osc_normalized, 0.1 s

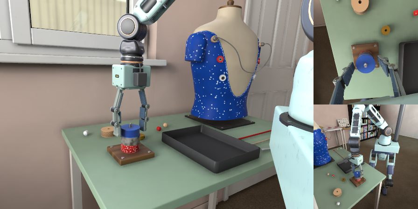R 454 -201 87, 1 1 -100, -43 -90 -1, 78. Base. Camera 155 323 286, 38 -90 -21, -92 -39 4

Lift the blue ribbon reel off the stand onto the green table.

[0.005, 0.001, -0.002, 0.000, 0.000, 0.000, 0.32, 0.000, 0.000, 0.000]
